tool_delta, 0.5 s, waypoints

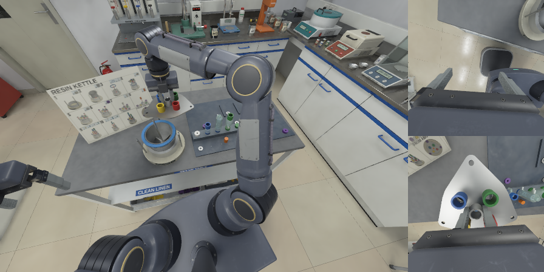R -153 393 454, 0 100 0, 98 0 21, 30. L -426 373 77, 0 100 0, 93 0 37, 110. Base. Head -22 55. Camera 659, 0 82 57, 100 0 0

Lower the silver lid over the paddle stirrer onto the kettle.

R473425499500500500470 L500500500500500500500 B501500500
